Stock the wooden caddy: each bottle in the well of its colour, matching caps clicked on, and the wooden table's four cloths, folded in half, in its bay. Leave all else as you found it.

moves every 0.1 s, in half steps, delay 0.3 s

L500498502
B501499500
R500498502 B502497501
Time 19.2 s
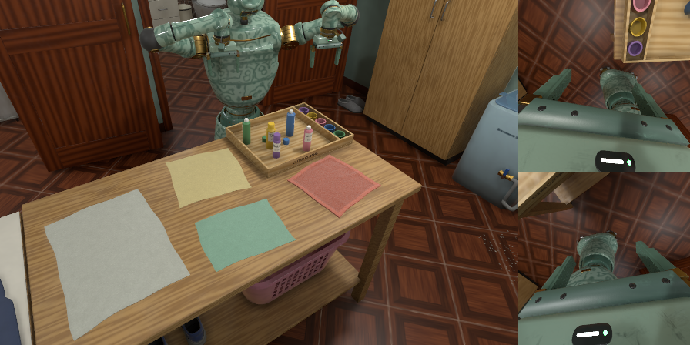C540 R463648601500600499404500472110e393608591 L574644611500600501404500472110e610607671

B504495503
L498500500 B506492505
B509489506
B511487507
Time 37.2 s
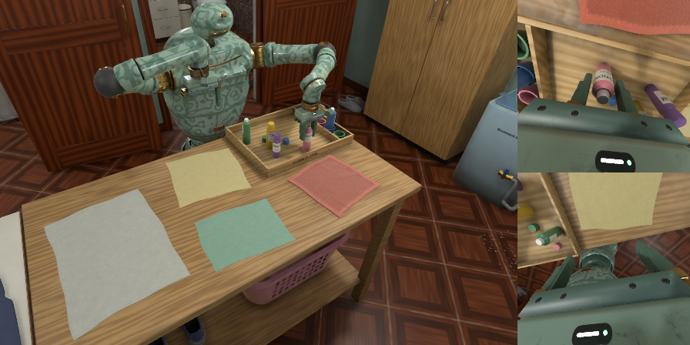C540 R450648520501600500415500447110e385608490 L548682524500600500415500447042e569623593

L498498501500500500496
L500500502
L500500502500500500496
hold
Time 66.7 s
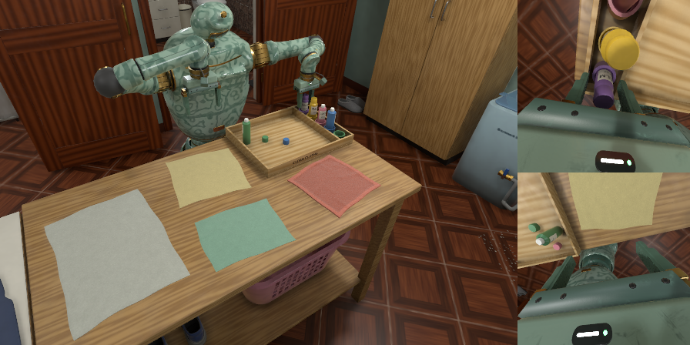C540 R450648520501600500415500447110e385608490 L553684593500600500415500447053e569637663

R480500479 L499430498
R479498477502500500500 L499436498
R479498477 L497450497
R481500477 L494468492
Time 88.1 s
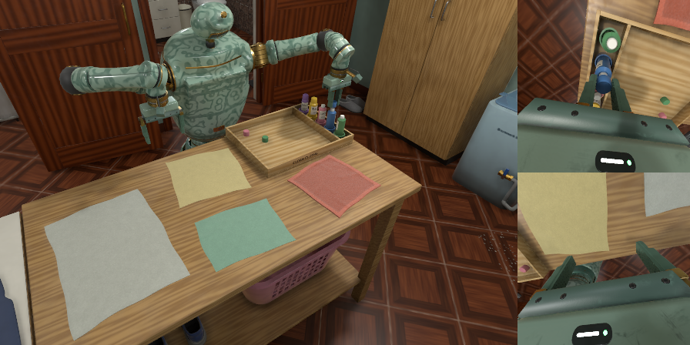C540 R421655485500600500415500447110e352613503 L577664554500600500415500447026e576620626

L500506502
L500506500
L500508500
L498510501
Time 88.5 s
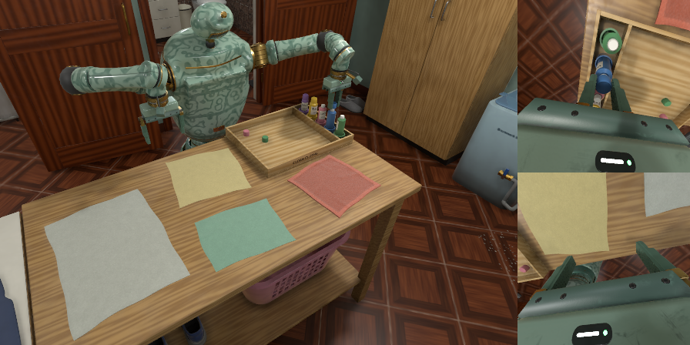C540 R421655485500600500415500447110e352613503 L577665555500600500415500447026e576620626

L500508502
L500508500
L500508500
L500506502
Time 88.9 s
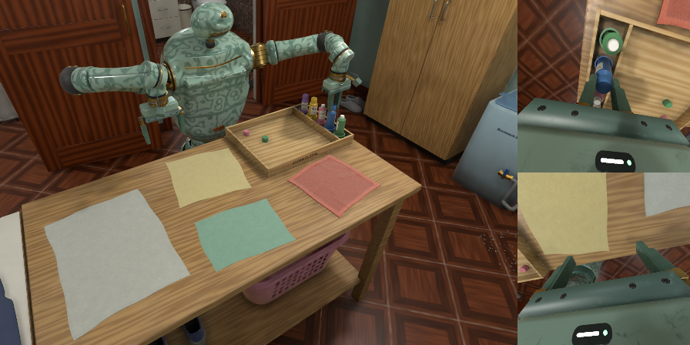C540 R421655485500600500415500447110e352613503 L577667555500600500415500447026e576621626

L500504502
L500506502
hold
hold
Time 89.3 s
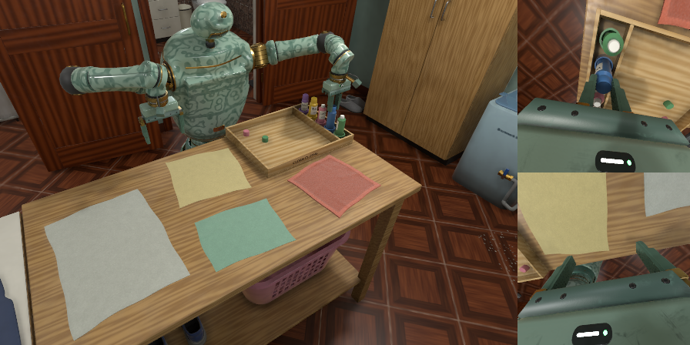C540 R421655485500600500415500447110e352613504 L577668554500600500415500447026e577622626

L500508500
L500512500
L500514502
L500518502
L500520502
L500522502
hold
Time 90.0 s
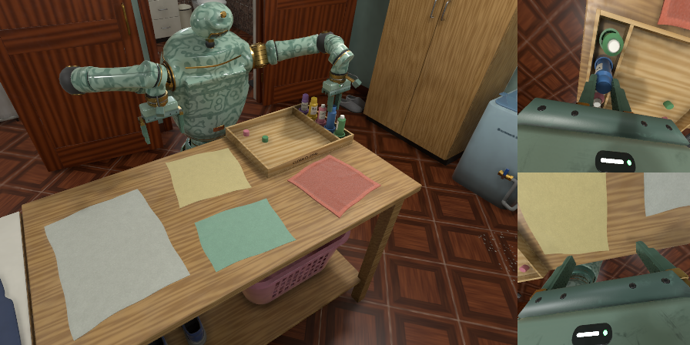C540 R421655485500600500415500447110e352613503 L577668554500600500415500447026e577622626

hold
L500514502
L500508502
L500500502
L498492501
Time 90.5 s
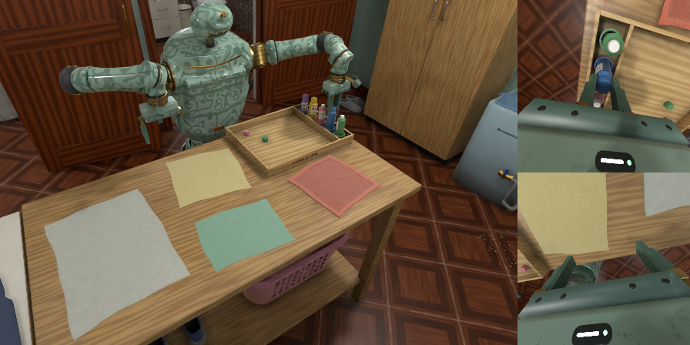C540 R421655485500600500415500447110e352613503 L577669554500600500415500447026e577623626

L498486501
L498484500
L500490500
hold
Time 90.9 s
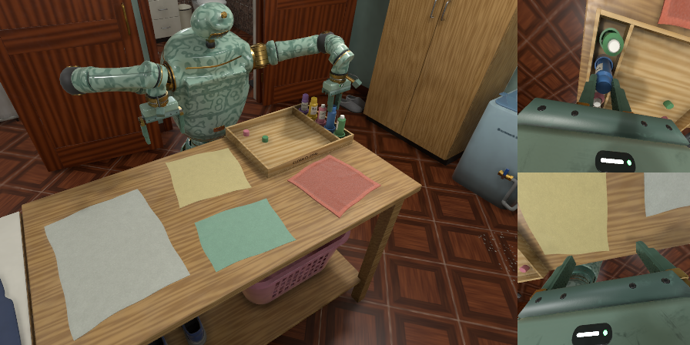C540 R421655485500600500415500447110e352613503 L577668554500600500415500447026e577622626

L500498502
hold
hold
L500504500
L500508500
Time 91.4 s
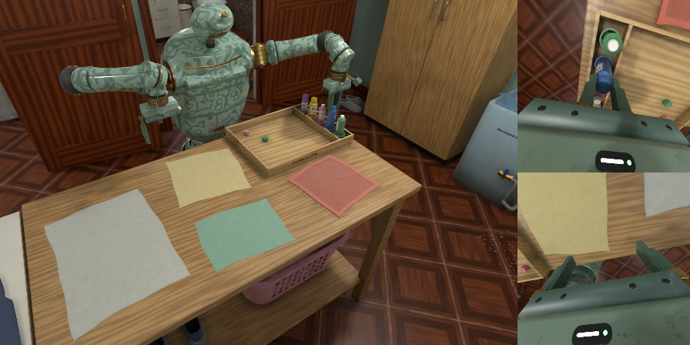C540 R421655485500600500415500447110e352613504 L577667554500600500415500447026e576621626

L500508502
L500508502
hold
hold
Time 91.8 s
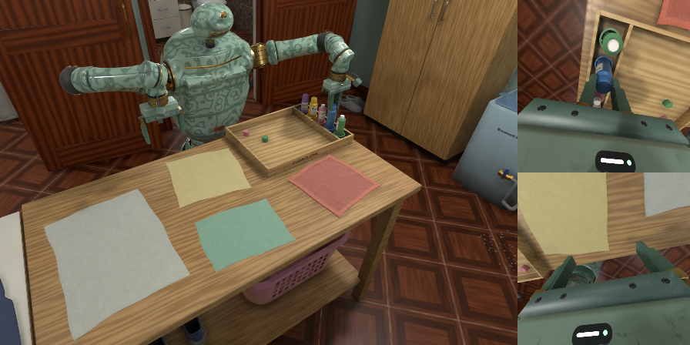C540 R421655485500600500415500447110e352613504 L577667554500600500415500447026e577622626

hold
L498498500500500500520
hold
hold
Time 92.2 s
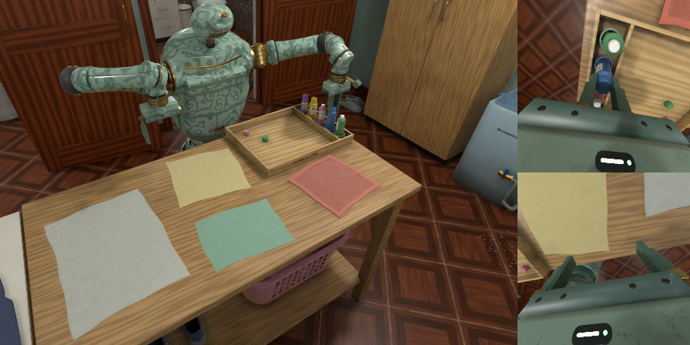C540 R421655485500600500415500447110e352613504 L577669554500600500415500447026e577622626

L500500502
hold
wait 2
L498472500
L492448498
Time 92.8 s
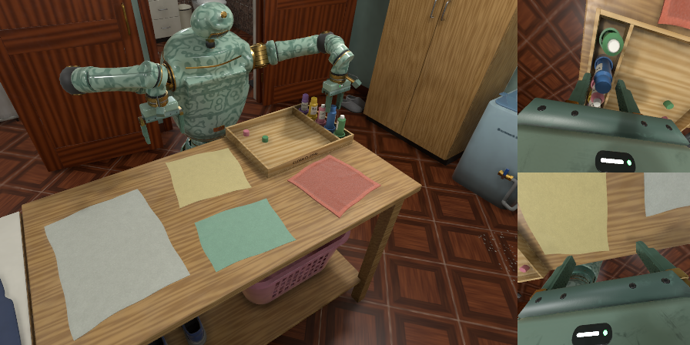C540 R421655485500600500415500447110e352613504 L577669554500600500415500447046e577622626

L481456495
L467484492
L449500488
L438500485
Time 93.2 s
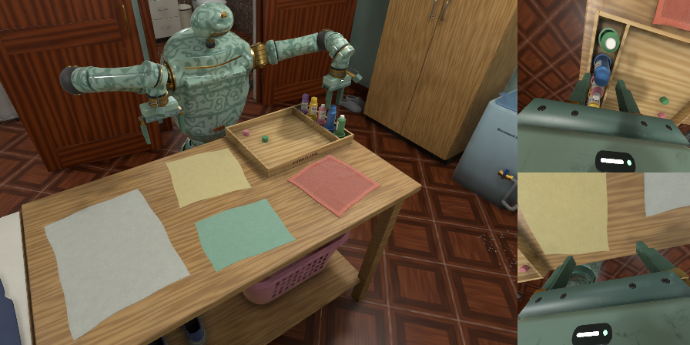C540 R421655485500600500415500447110e352613503 L576662554500600500415500447046e576620626

L429498486
L429500487
L433504488
L435508487
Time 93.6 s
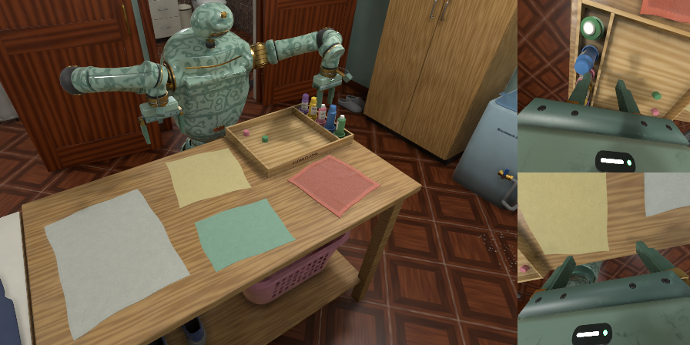C540 R421655485500600500415500447110e352613503 L565661551500600500415500447046e575617623

L433516486
L429524486
L427530485
L426534485
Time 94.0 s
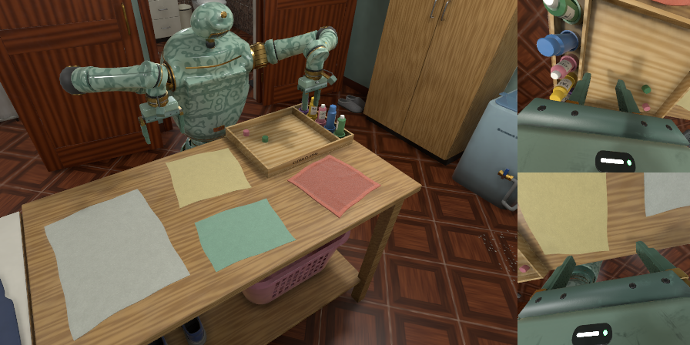C540 R421655485500600500415500447110e352613503 L550663548500600501415500447046e574614617

L425538487
L427542487
L429544486
L433544486
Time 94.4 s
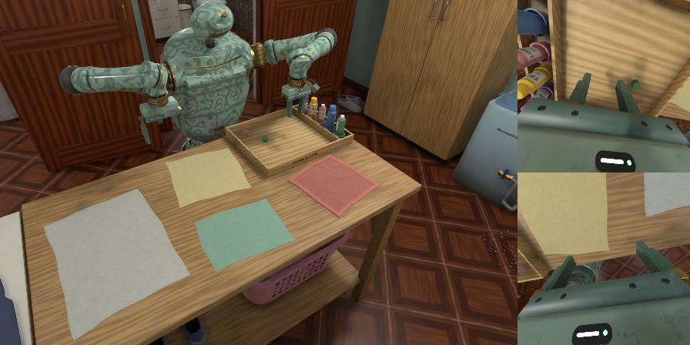C540 R421655485500600500415500447110e352613503 L535670545500600501415501447046e572613608

L437542487498500500500
L441540488
L447536492e482522455
L455530491
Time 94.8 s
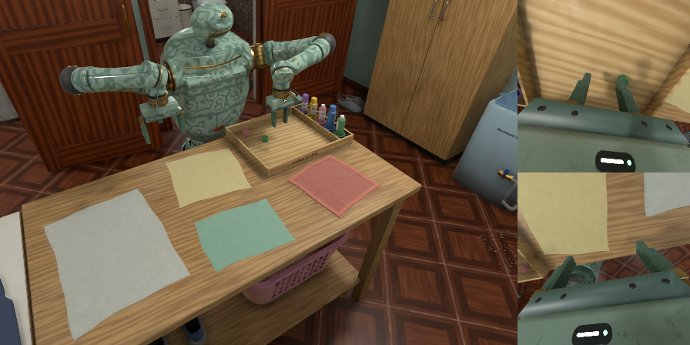C540 R421655485500600500415500447110e352613503 L520679542500600501415501447046e569615596

L464524494
L474518496
L486510499
hold
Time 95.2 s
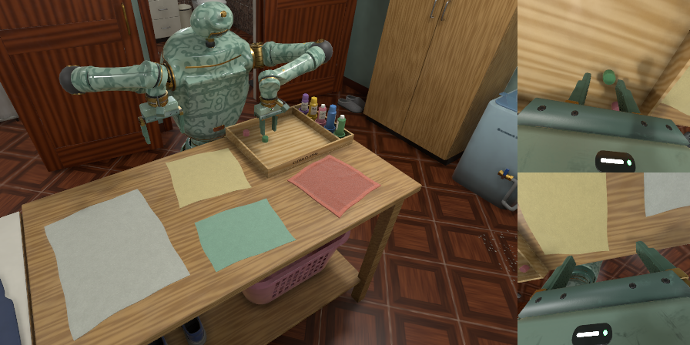C540 R421655485500600500415500447110e352612504 L509687540501600500415501447046e564618586

hold
L500498500
hold
L500506500
L500516500
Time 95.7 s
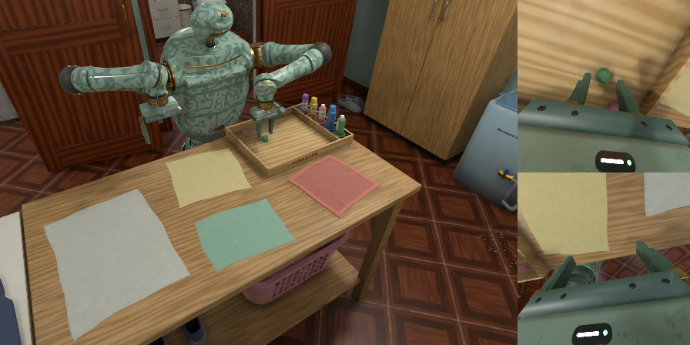C540 R421655485500600500415500447110e352612504 L507689539500600500415500447046e563620583

L502526500
L502528500
L500524500
L500518500
L500510502
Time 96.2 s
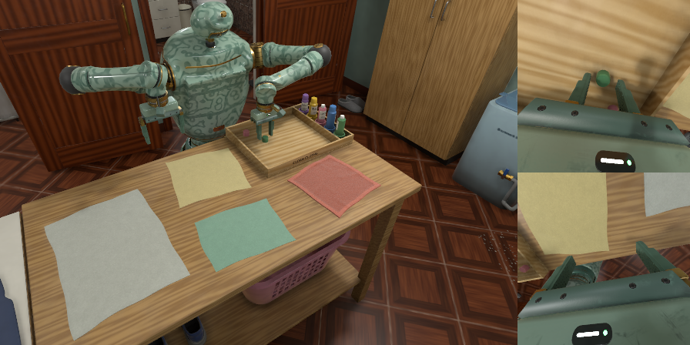C540 R421655485500600500415500447110e352612504 L507692539500600500415500447046e563622582

hold
hold
hold
L500500500500500500460
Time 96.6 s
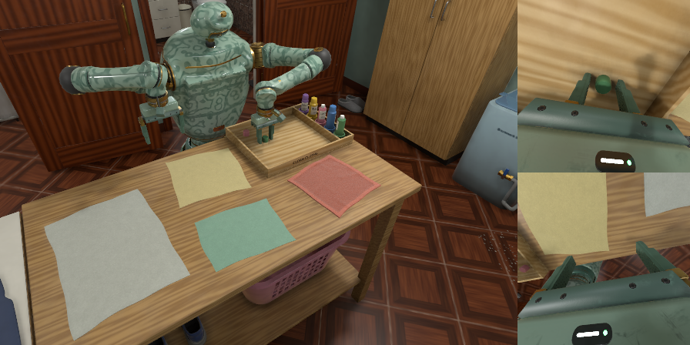C540 R421655485500600500415500447110e352612504 L507696539500600500415500447046e563625582

L500500500500500500460
L500498500500500500468
hold
hold
L500500502
